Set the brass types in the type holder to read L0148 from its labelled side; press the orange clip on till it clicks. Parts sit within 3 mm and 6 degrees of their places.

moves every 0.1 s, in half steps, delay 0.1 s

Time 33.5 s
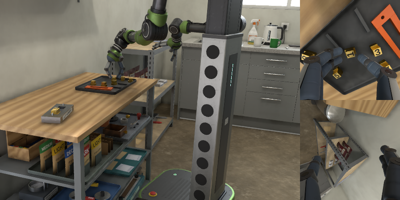C517 R524573758447564556418446483126t500425646i512574647m488574647e614519682 L452600697501600501414501449034t500526645i512475647m488476647e506528631

L500534496500498502500
L500530498
L502520498
hold
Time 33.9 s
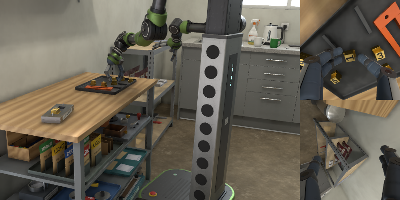C517 R524573758447564556418446483126t500425646i512574647m488574647e614519682 L452604697500600500414501449034t500526645i512475647m488476647e505527632

hold
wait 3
Lt500496501m500504501
Lt500494500m500509497
Lt500493500m500509498
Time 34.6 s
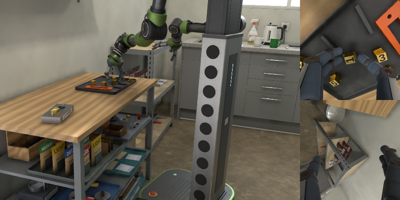C517 R524573758447564556418446483126t500425646i512574647m488574647e614519682 L452606697500600500414500449032t500525646i512475647m488476647e505527632

Lt500492499m500509497
Lt500492499m500507498
Lt500492499m500507498
Lt500492498m500508497
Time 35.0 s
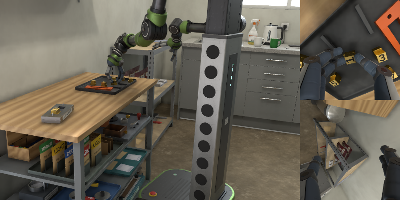C517 R524573758447564556418446483126t500425646i512574647m488574647e614519682 L452606697500600500414500449020t500517646i512475647m488484645e505527632

Lt500492498
hold
Lm500509497
hold
Lt500494498
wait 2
L500488498
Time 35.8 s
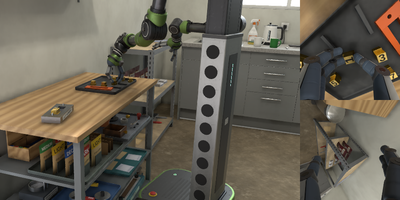C517 R524573758447564556418446483126t500425646i512574647m488574647e614519682 L452606697500600500414500449019t500515646i512475647m488484645e505527632

L500476498
L500460494500498500500
L497450486502494500500
L492452466502486500500
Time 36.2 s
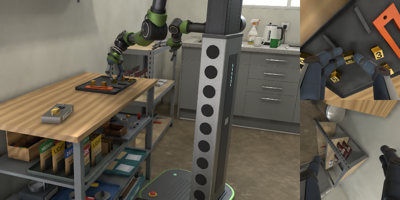C517 R524573758447564556418446483126t500425646i512574647m488574647e614519682 L452602697500600500415500448019t500515646i512475647m488484645e505528631

L484462443502476498500
L476476411502462498500
L469488388502452498500
L464494370502444500500
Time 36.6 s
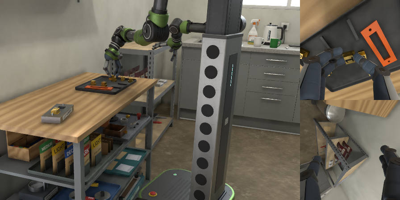C517 R524573758447564556418446483126t500425646i512574647m488574647e614519682 L448596687501600502424502435019t500515646i512475647m488484645e507529626

L461496360502438500500
L459496356502436500500
L459496356502436500500
L459498356502436500500
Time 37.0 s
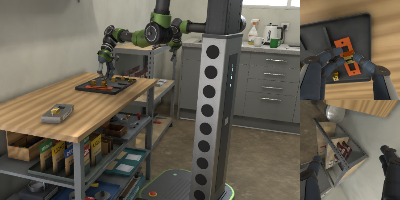C517 R524573758447564556418446483126t500425646i512574647m488574647e614519682 L441595663501600504451504413019t500515646i512475647m488484645e510530617

L461498356500436500500
L461498356500436502500
L459496358500438502500
L459496356502438502500
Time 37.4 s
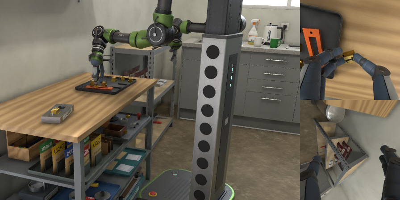C517 R524573758447564556418446483126t500425646i512574647m488574647e614519682 L434595639499600506487506401019t500515646i512475647m488484645e513531612

L459496356502436502500
L459498356500436502500
L459498356500436502500
L459498356500436502500
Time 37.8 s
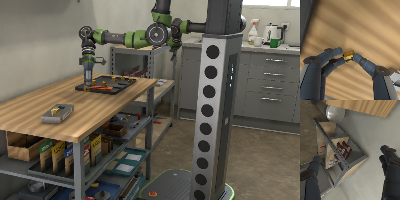C517 R524573758447564556418446483126t500425646i512574647m488574647e614519682 L427595615496600507524507403019t500515646i512475647m488484645e510530611

L459496356500436502500
L459496356500436502500
L457496356498438502500
L459496358498438502500
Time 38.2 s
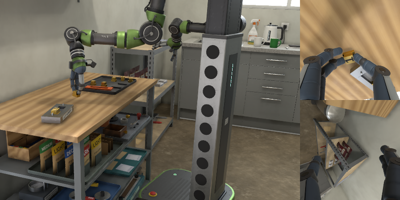C517 R524573758447564556418446483126t500425646i512574647m488574647e614519682 L420595591493600506558509419019t500515646i512475647m488484645e501529609

L461496360498438502500
L466496374500444504500
L471498392500452504500
L479500421498464502500
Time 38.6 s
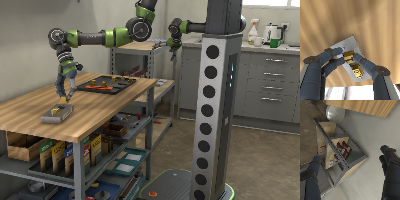C517 R524573758447564556418446483126t500425646i512574647m488574647e614519682 L413595568490599503582510444019t500515646i512475647m488484645e487526602

L487502449498476502500
L494500472
hold
hold
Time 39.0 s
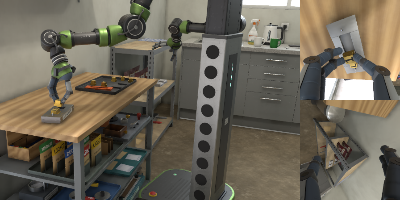C517 R524572758447564556417446483126t500425646i512574647m488574647e614519682 L410595558489599501589510456019t500515646i512475647m488484645e481522596

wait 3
L502498502
L502498504
hold
hold
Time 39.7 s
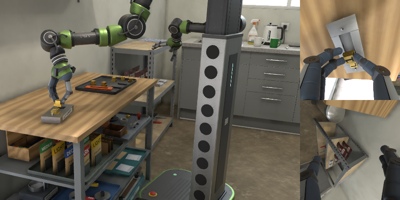C517 R524573758447564556417446483126t500425646i512574647m488574647e614519682 L410595559489599501589510455019t500515646i512475647m488484645e480522596

hold
L502504502
L500512502498500500500
L500518502
L500518500
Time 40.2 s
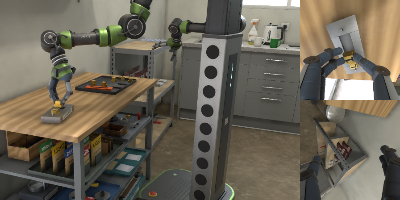C517 R524573758447564556417446483126t500425646i512574647m488574647e614519682 L410596559489599501589510455019t500515646i512475647m488484645e480522596

L500514500
L502510500
hold
L504502500
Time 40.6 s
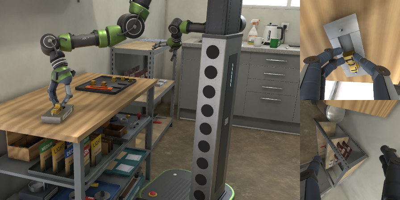C517 R524573758447564556417446483126t500425646i512574647m488574647e614519682 L410600559489599500589510455019t500515646i512475647m488484645e479522596

hold
L506500500
L502502500500500494500
L498504500499500488500
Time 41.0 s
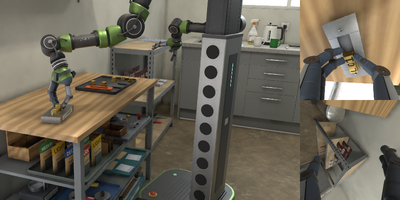C517 R524573758447564556417446483126t500425646i512574647m488574647e614519682 L410600559489599500589510455019t500515646i512475647m488484645e479522596

L496508500499500484500
L496510498499500484500
L498508496
L500504496500500494500
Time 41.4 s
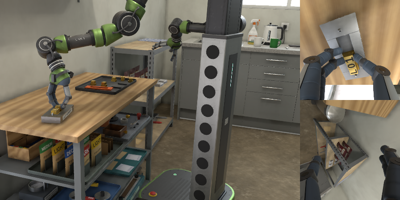C517 R524573758447564556417446483126t500425646i512574647m488574647e614519682 L410602559497600500589503455019t500515646i512475647m488484645e473519594

hold
hold
hold
hold
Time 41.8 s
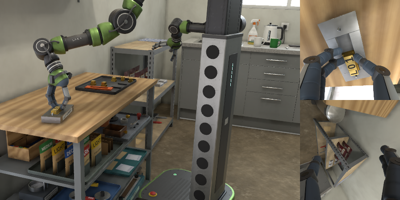C517 R524573758447564556417446483126t500425646i512574647m488574647e614519682 L409603558499600499589500455019t500515646i512475647m488483645e470517594

Lt500497499m500505498
Lt500501500m500501500
L502488498498500502500t500502500i500498500m500499500
L504478502498500504500t500503500i500497500m500498500
L507466512497498508500t500503500i500495500m500496500
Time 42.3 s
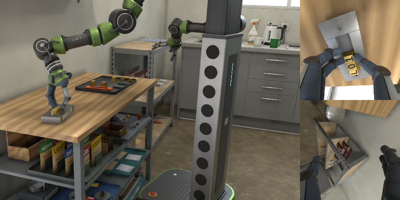C517 R524573758447564556417446483126t500425646i512574647m488574647e614519682 L409602558499600499589500455021t500517646i512475647m488482646e471517594

L512462529495494514500t500509500i500495500m500495500
L522468557493486522500i500498500
L531480584496480528500i500502500m500497501
L541490610500472532500t500502500i500505500m500498501
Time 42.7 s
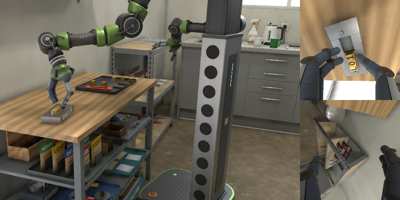C517 R524572758447564556417446483126t500425646i512574647m488574647e614519682 L410597562492600496591506458033t500524646i512470647m488478646e479522598

L546496629506468536500
L549498639512466531500m500499500
L549500643520468525500
L547500643525468518500
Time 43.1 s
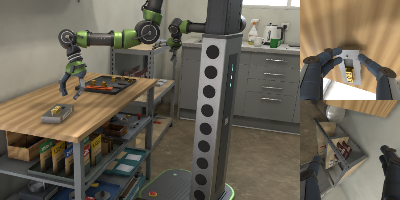C517 R524573758447564556417446483126t500425646i512574647m488574647e614520682 L417596582473596494594524475034t500526646i512475647m488476647e499529607

L547500643529468512500
L547500643530468506500
L545500643532468500500
L545502643532468494500
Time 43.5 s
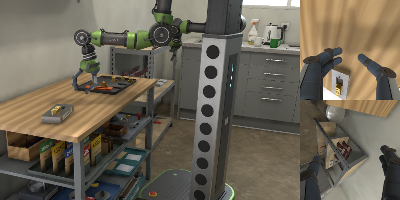C517 R524573758447564556418446483126t500425646i512574647m488574647e614519682 L424596607465594502594535497034t500526646i512475647m488476646e513531610

L543502646529468486500
L543500646525468478500
L541500646518466471500
L541500646512464467500
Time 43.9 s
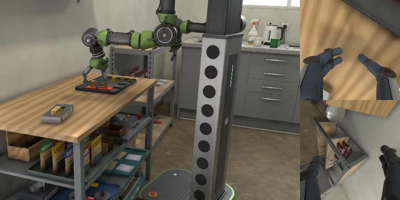C517 R524573758447564556418446483126t500425646i512574647m488574647e614519682 L432596632470595510594528520034t500526646i512475647m488476646e517531610

L541500648506464468500
L541500648502464472500
L541500650499464478500
L543500648499462486500
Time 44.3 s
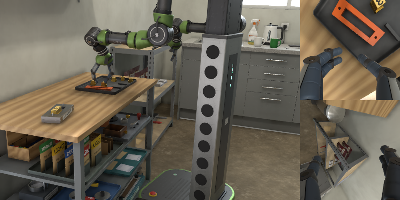C517 R524573758447564556417446483126t500425646i512574647m488574647e614519682 L439596656485598509591510541034t500526646i512475647m488476646e512531612

L545500649502462494500
L545500647504462498500
L545500647504462502500
L545500647504462504500
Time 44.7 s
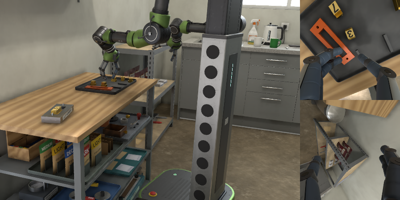C517 R524573758447564556417446483126t500425646i512574647m488574647e614519682 L447596681489599505580506560034t500526646i512475647m488476646e508530616

L545500649504462504500
L545500647504462504500
L543500644504464504500
L536504626504468506500
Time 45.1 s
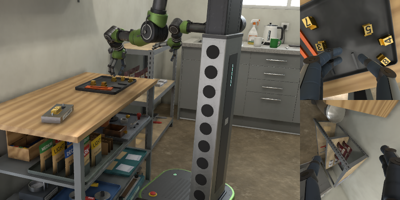C517 R524573758447564556417446483126t500425646i512574647m488574647e614519682 L455596706486599503565507576034t500526646i512475647m488476646e505529624

L531510604504474504500
L521512573502482504500
L513512545502488502500
L507508522
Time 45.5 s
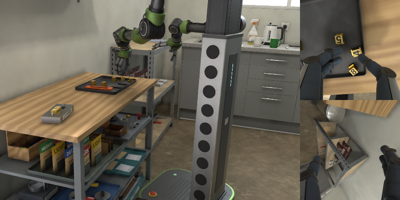C517 R524573758447564556418446483126t500425646i512574647m488574647e614519682 L460598725483599502551507586034t500526646i512475647m488476646e502526635

hold
hold
hold
hold
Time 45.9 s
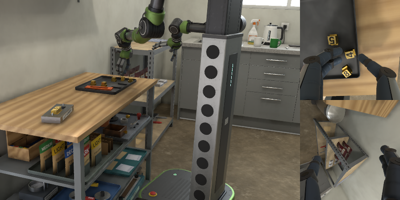C517 R524573758447564556418446483126t500425646i512574647m488574647e614519682 L461599728483599502549507587034t500526646i512475647m488476646e502526637

hold
hold
L500498496
hold
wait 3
